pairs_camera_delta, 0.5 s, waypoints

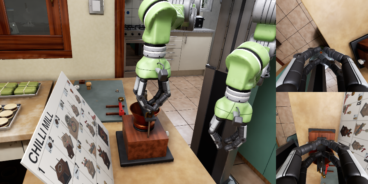R 36 39 592, -5 91 41, -97 6 -25, 0, tips 18 -8 144, 18 4 144, -18 5 143, -18 -6 143. L 257 151 598, -5 91 42, -94 -18 28, 4, tips 18 10 147, 18 -10 147, -18 -10 147, -18 10 147. Base. Camera 490, 5 -91 -42

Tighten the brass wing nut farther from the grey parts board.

R: position x=+1 y=+8 z=+1 rotation rx=+0.0 ry=+0.1 rz=+0.1 thumb thumb_x=+0 thumb_y=+18 thumb_z=-11 index index_x=+0 index_y=-26 index_z=-17 middle middle_x=+0 middle_y=-25 middle_z=-17 ring ring_x=+0 ring_y=+25 ring_z=-16 | L: position x=+0 y=+0 z=+0 rotation rx=-0.1 ry=+0.0 rz=+0.0 grip=-1 thumb thumb_x=+0 thumb_y=+0 thumb_z=-1 index index_x=+0 index_y=+0 index_z=+0 middle middle_x=+0 middle_y=+0 middle_z=+0 ring ring_x=+0 ring_y=+0 ring_z=+0 | base forward=+0 left=+0 turn_left=+0.0
